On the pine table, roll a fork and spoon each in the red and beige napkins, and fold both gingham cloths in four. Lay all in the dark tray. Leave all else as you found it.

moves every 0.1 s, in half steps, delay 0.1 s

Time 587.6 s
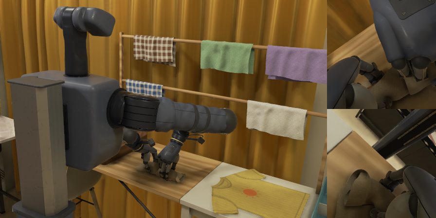C517 R513669564493599511444505417028t516528624i523573625m506570625r490542558l478541553e557591517 L493669578513599498444506417023t515469623i523430625m506432624r490459557l479460552e403614598

Rt500502500i500497500m500499500 Lt500494499i500504500m500503500
Rr500500501l501500501 Lr500499499l500499499
Rt501503500m500498500r500499502 Lm500504500r499499499
Rt501504499i500496499 Lt500494498i500504499m500505499
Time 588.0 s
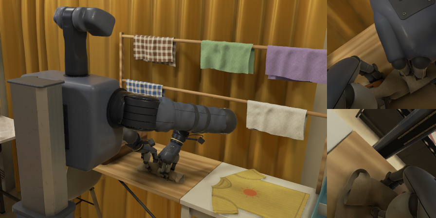C517 R513669564493599511444505417022t515531624i523570625m506567624r490543557l478541552e557591517 L493669578513599498444506417015t516464622i523435625m506433624r490458556l478459551e403614598

Rm500498500l500499501 Lt500493498i500505499
Rt501505499i500496499r500500501 Lm500505499r500499500
hold
Li499504499m499505499
